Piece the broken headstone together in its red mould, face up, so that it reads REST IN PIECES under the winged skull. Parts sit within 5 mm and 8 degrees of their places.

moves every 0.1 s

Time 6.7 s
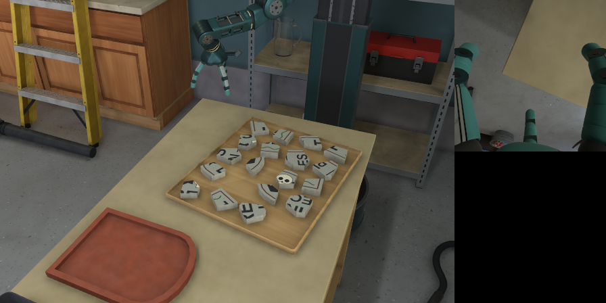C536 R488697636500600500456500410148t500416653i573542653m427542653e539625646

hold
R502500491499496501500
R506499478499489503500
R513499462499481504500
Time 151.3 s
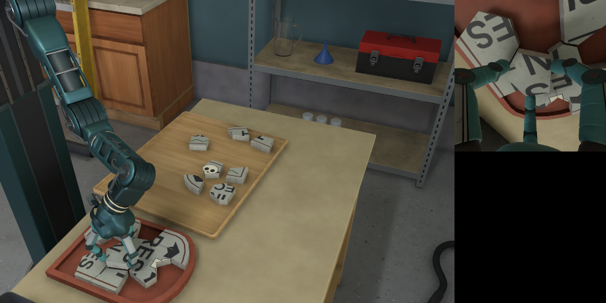C536 R434709434500600500597500525064t500459652i535520652m465520652e412646492

R500507500i490490497m510489497
R500507500i490490497m510489497
R500506500i490490497m510489497
Ri490490497m510489497
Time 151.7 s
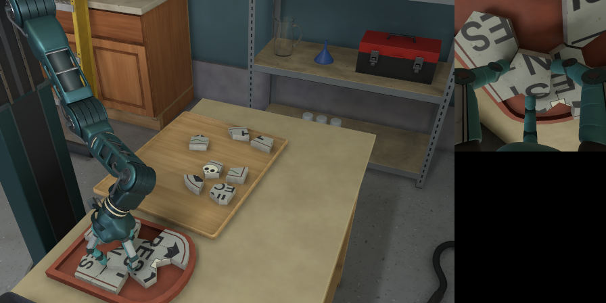C536 R434712434500600500597500525064t500459652i535520652m465520652e412646491

R501501501i490490497m510489497
Ri490490497m510489497
Ri490490497m510489497
Ri491490497m510489497
R500501500t500506499i495495499m505494499
Rt500501500i500500501m500500501
Rt500499500i501500500m499500500
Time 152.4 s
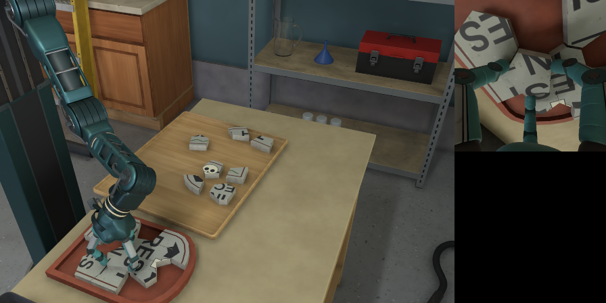C536 R434712435500600500597500525065t500458652i535520652m465520652e412646491

Rt500499500i501501500m498501500
Rt500498500i502501500
Rt500498500i503502500m497502500
Rt500497500i505503500m495503500
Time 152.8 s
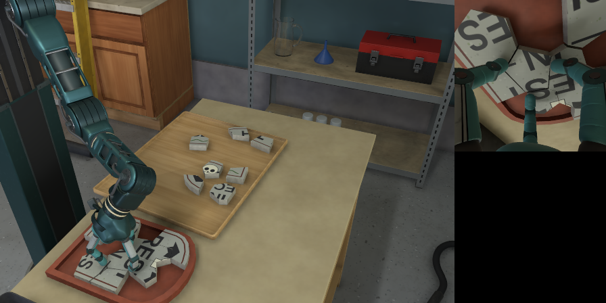C536 R434712435500600500597500525069t500456652i536521652m464521652e412646491

Ri505503500m495503500
Ri505503500m495503500
hold
hold
hold
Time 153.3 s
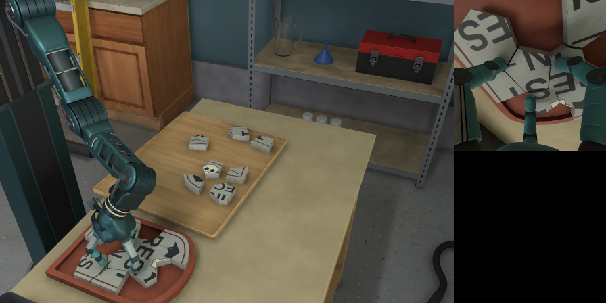C536 R434712435500600500597500525077t500454652i541523652m459524652e412646491

R505486505500496500500t500501500i500500501m501500501
R512473512500491500500t500503499i496498500m504498500
R525470526500481500500t500507499i490494499m509495499
R536478539500472500500t500511498i485492497m514492497
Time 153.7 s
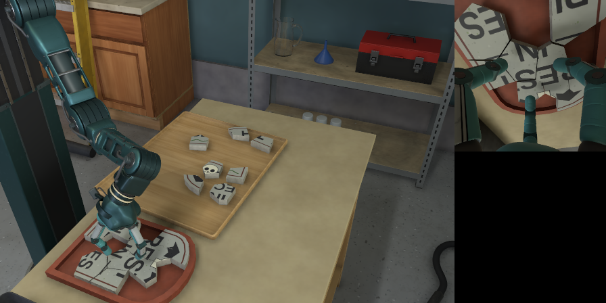C536 R439704440500600500592500538070t500457652i537522652m462522652e413650497

R542487550500465500500t500498501i502501501m499501501
R542495555500462500500
R539499558500461500500i508505501
R536500559500461500500
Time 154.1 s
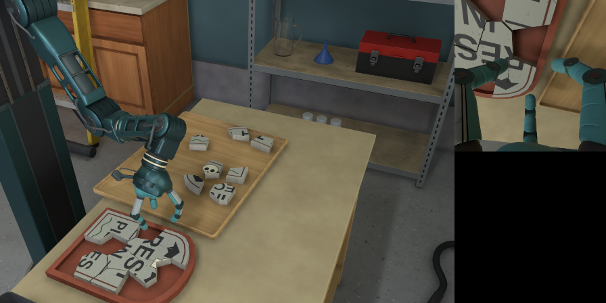C536 R456700462500600500560500580071t500456653i538522653m462522653e415658513

R533500561500461500500
R530500563501461499500
R527500564501461499500
R524500565501460500500
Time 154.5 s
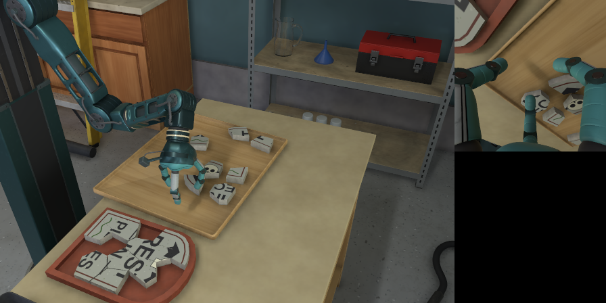C536 R469700488500600500507500600073t500455653i539522652m462522653e412664528

R521500567500460500500
R517500567501460499500
R513500568501459499500
R509500568501458500500
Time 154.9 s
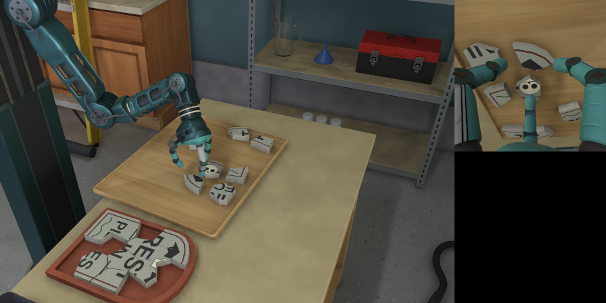C536 R477700516500600500450500587073t500455653i539522652m462522653e408668539

R506500569501458500500
R502501569501458500500
R499501568501459500500
R496503565501460500500
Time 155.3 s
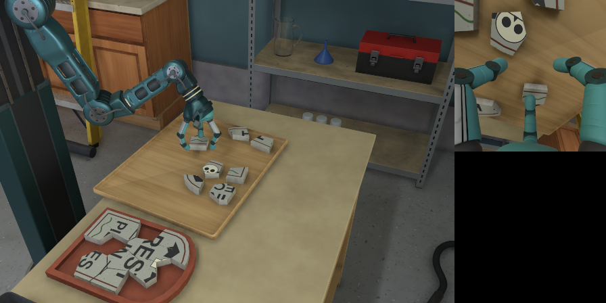C536 R478700545500600499409500542073t500455653i539522652m462522653e403670546

R493507557501465500500
R492512547501471500500
R494516531501480500500
R497517517501489500500
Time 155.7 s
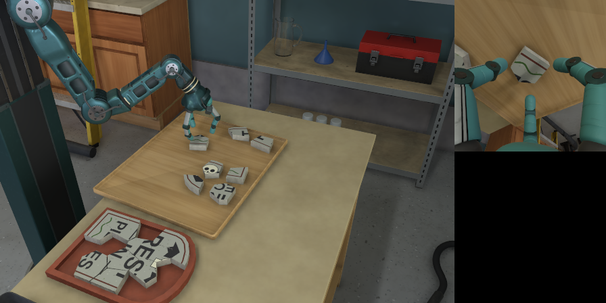C536 R475704565500600499400500500073t500455653i539522652m462522653e398671550

R499511506501495500500
hold
hold
R500500500501501500500
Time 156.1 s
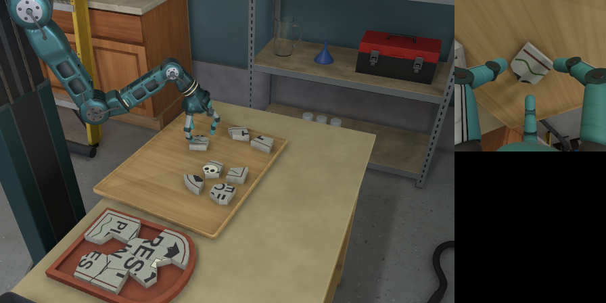C536 R475707567500600500400500496073t500455653i539522652m462522653e397672550

hold
hold
R500506499
R499513499
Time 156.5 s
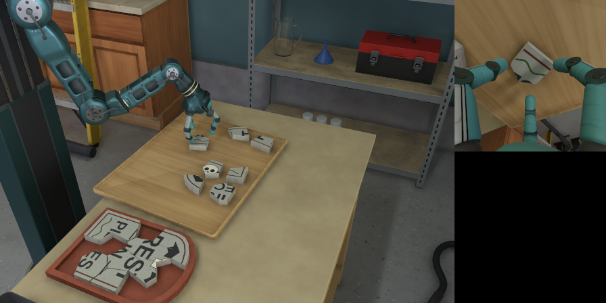C536 R475708567500600500400500497073t500455653i539522652m462522653e397672550

R499515500
R499513500
R500511500
R500508500
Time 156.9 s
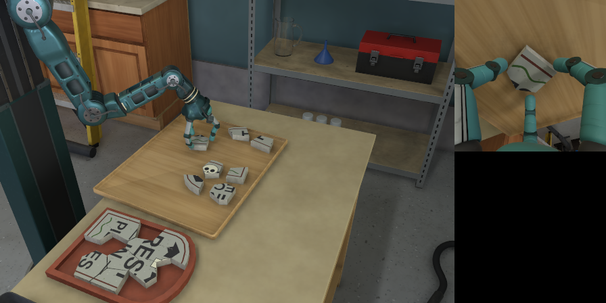C536 R475714567500600500400500497073t500455653i539522652m462522653e395672549

R500504500
hold
hold
Rt500503500i498499501m503498500
Rt500505500i496498501m505497500
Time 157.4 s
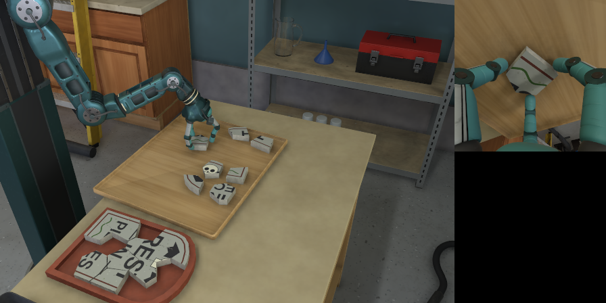C536 R475715567500600500400500497070t500457653i538522653m463522653e395672549

Rt500505500i496498500
Rt500506500i495497500m505497500
Rt500506500i495497500m505497500
Rt500501500i499499500m501499500
Rt500504498i494497498m507496497
Rt500509497i489493496m513493496
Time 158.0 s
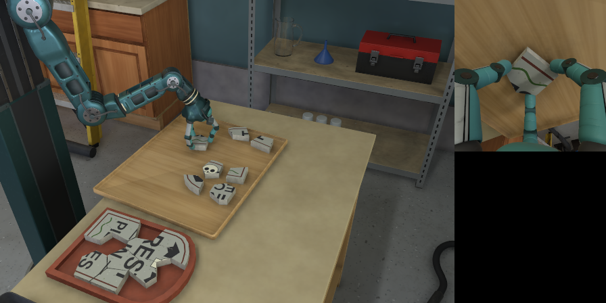C536 R475715567500600500400500497061t500461653i535520653m467519653e395672549

R500497500t500512496i485491495m516491494
R500483499m515491495
R501467493500502500500t500511497
R504464472500510500500
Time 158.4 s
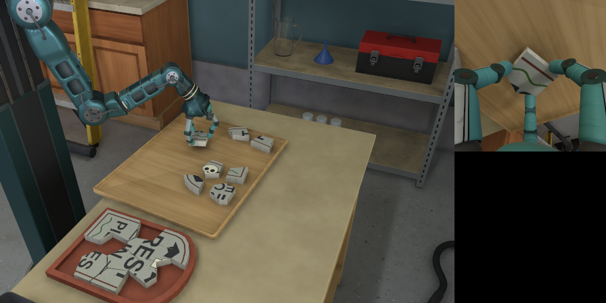C536 R475708566500600500400500498059t500463652i534519652m467519652e397672549

R505472450500518500500
R504484435500523501500
R500493429500525501500
R494498428499526500500
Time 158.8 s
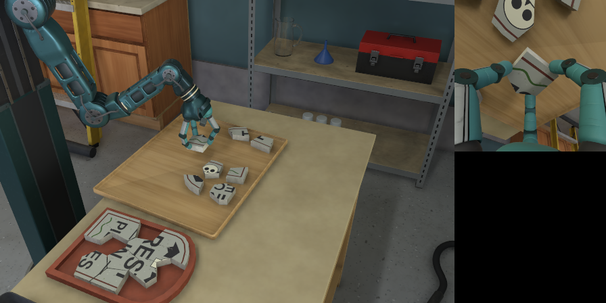C536 R476700541500600501404500528059t500463652i534519652m467519652e400671544

R489500428499526500500
R484500429499527500500
R480500431499527500500
R475500433499526501500
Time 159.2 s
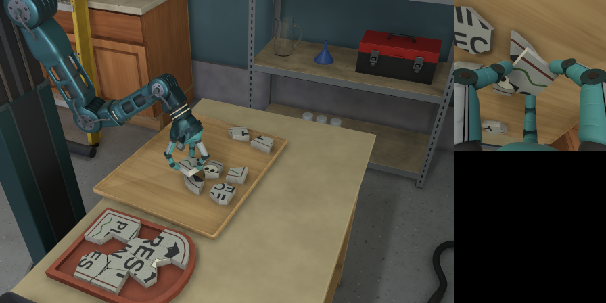C536 R470700512501600501422500562059t500463652i534519652m467519652e398671537

R471500435499526501500
R466500436499527500500
R461500439499527500500
R456500443499526500500
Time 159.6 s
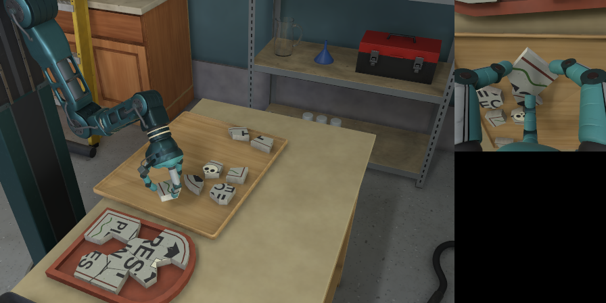C536 R456700485500600501451500587059t500463652i534519652m467519652e396671530

R453500445499526501500
R449500449500527501500
R446500452500527500500
R443500457499526500500
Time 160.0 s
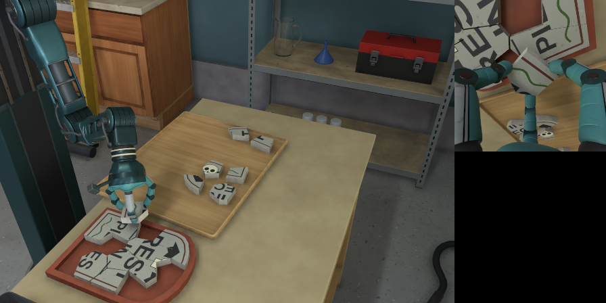C536 R435700463501600501488499599059t500463652i534519652m467519652e392671523

R443501463499525501500
R447505470499523501500
R455509477499519501500
R468514485500513501500
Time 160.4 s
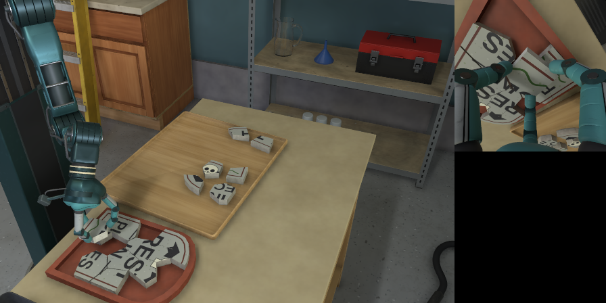C536 R413702450501600500520500598059t500463652i534519652m467519652e386671519

R481517492500508501500i485493496
R492512497i485493496
Ri485493496
R500500500i485493496
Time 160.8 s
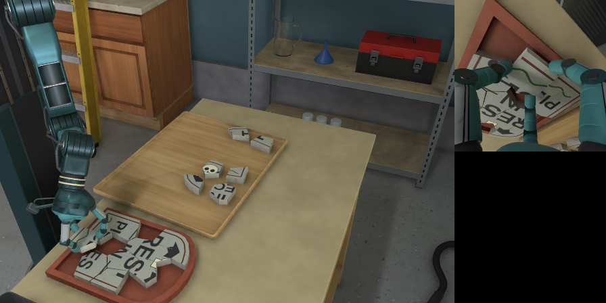C536 R408707448500600500527500596059t500463652i534519652m467519652e384672520

Ri485493496
Ri485493496
R500501499i485493496
R500503499t500510498i485493496
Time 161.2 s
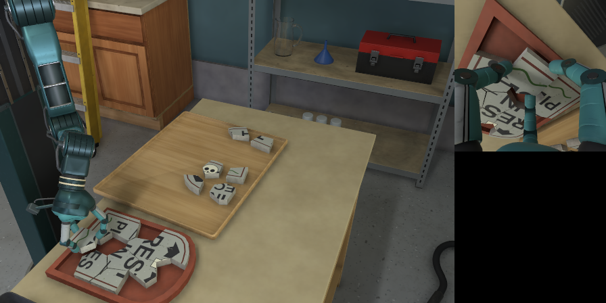C536 R408707447500600500527500596059t500463652i534519652m467519652e384672520

R500505499i485493496
R500506500i485493496
R500507500i485494495
R500508500i485494496
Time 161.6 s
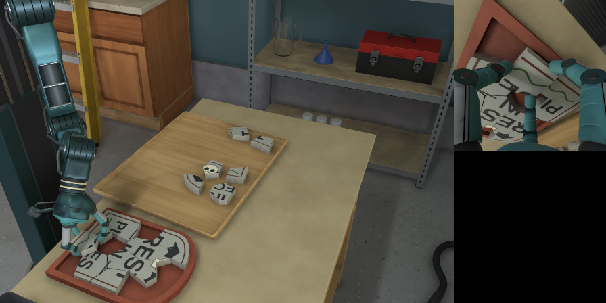C536 R408710447500600500527500596059t500463652i533519652m467519652e384672520

R500509500i485494496
R500510500i485494496
R500508500i485494496
R500506500i485494496
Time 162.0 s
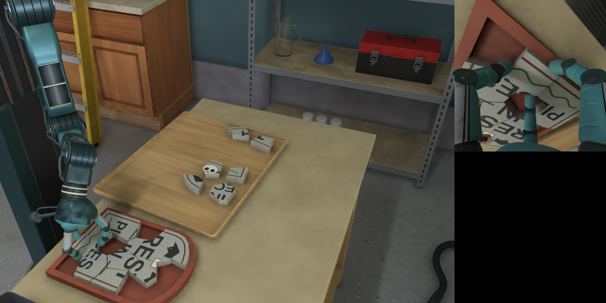C536 R408714447500600500527500596059t500463652i533519652m467519652e384672521

Ri485494496
R500501500i485494496
Ri485494496
Ri485494496
Rt500508498i489495497m512494497
Rt500503499i496498499m504498499
R500500500t500499500i501500500m499500500
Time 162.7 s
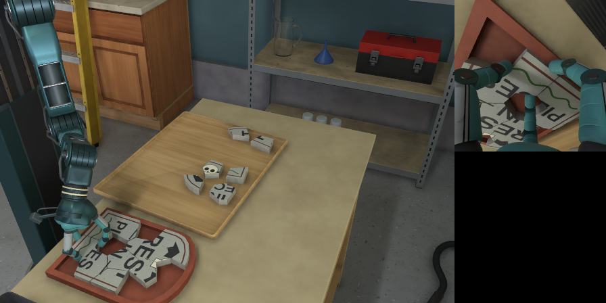C536 R408714447500600500527500596060t500462652i534519652m467519652e384672521

R500499500t500499500i501501500
R500496500t500498500i502501500m499501500
R502483502499499500500t500498500i502501500m498501500
R508470505499496500500t500496500i503502500m497502500
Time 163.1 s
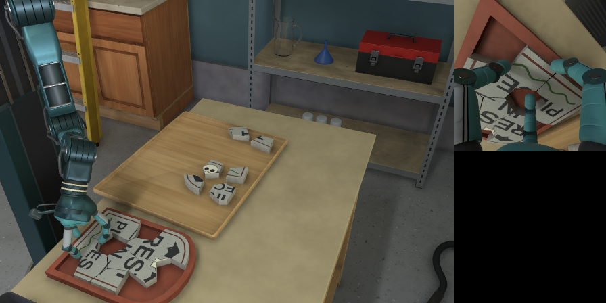C536 R408710448500600499526501596065t500460652i536521652m465520653e384672521

R523467515500489500500t500496500i502501500m497502500
R538473526501482500500
R549484535501478500500
R552494540500475500500
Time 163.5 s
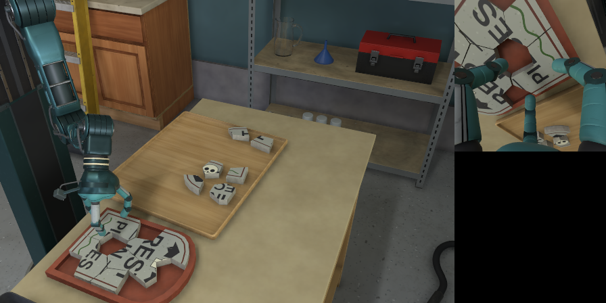C536 R425700459500600500500500600070t500456652i537522652m462522652e388672523

R552499543500474500500
R551500545501473500500
R550500546501473499500
R548500547501474499500
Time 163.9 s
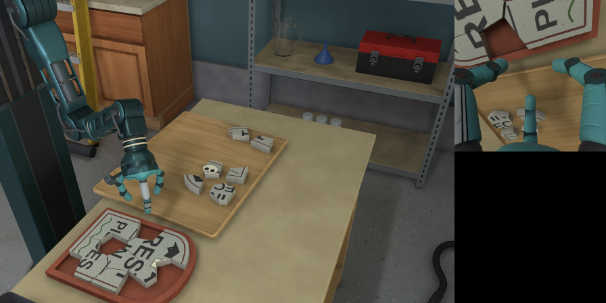C536 R446700478500600499462500593070t500456652i537522652m462522652e391672528

R547501549501474499500
R545501550501474499500
R542501550500475500500
R539503548501477500500
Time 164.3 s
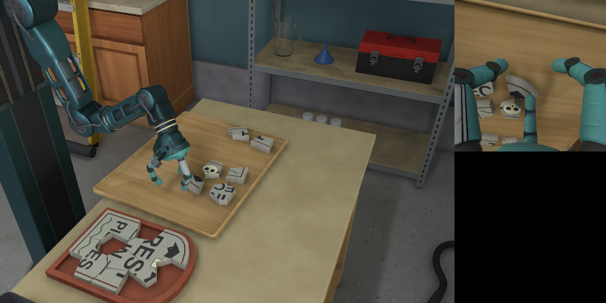C536 R464700499499600499431500573070t500456652i537522652m462522652e396672533

R534508543501480499500
R527513536501484499500
R517515524501489499500
R509515514501494499500
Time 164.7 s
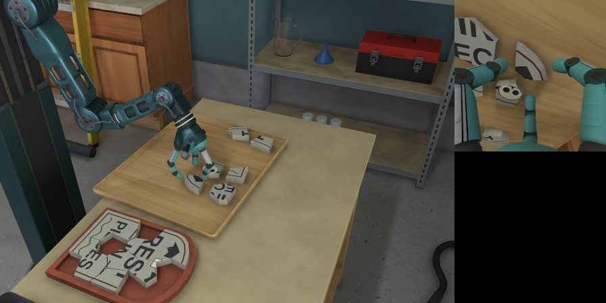C536 R474706512500600500418500557070t500456652i537522652m462522652e400671536

R503510505
R501504501500499500500
hold
hold
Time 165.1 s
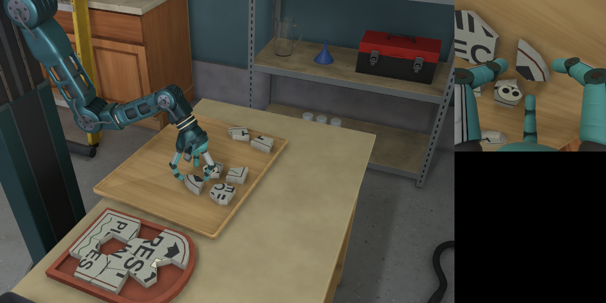C536 R475708513500600500417500555070t500456652i537522652m462522652e399671537

R500506500t500503500i498499500m502499500
R500512500t500502500
R499514500t500505499i493496499m507496499
R499513500500500499500t500503500i498499500m503498500
